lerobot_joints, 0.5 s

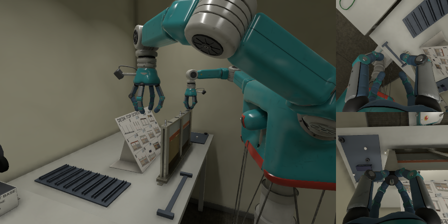R joints 90 103 -86 105 -74 86 166, 389 -503 277, 0 0 -100, 84 55 0, 21, tips 0 -17 123, 17 0 123, 0 17 123, -18 0 123. L joints 116 48 -91 81 -61 91 48, 499 152 373, 0 0 -100, 99 -11 0, 50, tips 0 32 123, 32 0 123, 0 -32 123, -32 0 123. Torso joints 399. Base. Camera 335 708 477, 16 -97 -19, -98 -17 3
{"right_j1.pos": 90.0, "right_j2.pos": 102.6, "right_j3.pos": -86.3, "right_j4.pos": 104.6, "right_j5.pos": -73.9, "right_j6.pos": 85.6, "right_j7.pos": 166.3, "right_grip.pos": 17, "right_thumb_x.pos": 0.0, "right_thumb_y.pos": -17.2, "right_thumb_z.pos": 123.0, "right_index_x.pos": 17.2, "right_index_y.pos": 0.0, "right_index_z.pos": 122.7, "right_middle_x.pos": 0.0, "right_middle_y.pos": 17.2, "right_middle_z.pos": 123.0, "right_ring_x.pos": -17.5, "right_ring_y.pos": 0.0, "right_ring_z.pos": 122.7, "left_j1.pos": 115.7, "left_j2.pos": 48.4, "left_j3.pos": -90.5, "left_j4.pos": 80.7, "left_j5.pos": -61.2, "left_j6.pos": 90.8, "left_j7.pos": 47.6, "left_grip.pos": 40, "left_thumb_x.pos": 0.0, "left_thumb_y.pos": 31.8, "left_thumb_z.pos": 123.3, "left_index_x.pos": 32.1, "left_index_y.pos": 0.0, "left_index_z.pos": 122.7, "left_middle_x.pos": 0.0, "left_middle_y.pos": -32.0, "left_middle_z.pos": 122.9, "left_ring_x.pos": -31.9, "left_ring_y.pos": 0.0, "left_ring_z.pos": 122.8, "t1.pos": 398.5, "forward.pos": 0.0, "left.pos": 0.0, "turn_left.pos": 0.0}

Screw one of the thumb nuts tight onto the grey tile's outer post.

{"right_j1.pos": 89.6, "right_j2.pos": 102.6, "right_j3.pos": -86.0, "right_j4.pos": 104.6, "right_j5.pos": -73.8, "right_j6.pos": 85.6, "right_j7.pos": 161.5, "right_grip.pos": 19, "right_thumb_x.pos": 0.0, "right_thumb_y.pos": -19.4, "right_thumb_z.pos": 123.0, "right_index_x.pos": 19.5, "right_index_y.pos": 0.0, "right_index_z.pos": 122.8, "right_middle_x.pos": 0.0, "right_middle_y.pos": 19.6, "right_middle_z.pos": 123.2, "right_ring_x.pos": -19.7, "right_ring_y.pos": 0.0, "right_ring_z.pos": 122.6, "left_j1.pos": 115.7, "left_j2.pos": 48.4, "left_j3.pos": -90.5, "left_j4.pos": 80.7, "left_j5.pos": -61.2, "left_j6.pos": 90.8, "left_j7.pos": 47.6, "left_grip.pos": 40, "left_thumb_x.pos": 0.0, "left_thumb_y.pos": 31.4, "left_thumb_z.pos": 123.2, "left_index_x.pos": 32.1, "left_index_y.pos": 0.0, "left_index_z.pos": 122.6, "left_middle_x.pos": 0.0, "left_middle_y.pos": -32.1, "left_middle_z.pos": 122.8, "left_ring_x.pos": -31.6, "left_ring_y.pos": 0.0, "left_ring_z.pos": 122.8, "t1.pos": 398.5, "forward.pos": 0.0, "left.pos": 0.0, "turn_left.pos": 0.0}
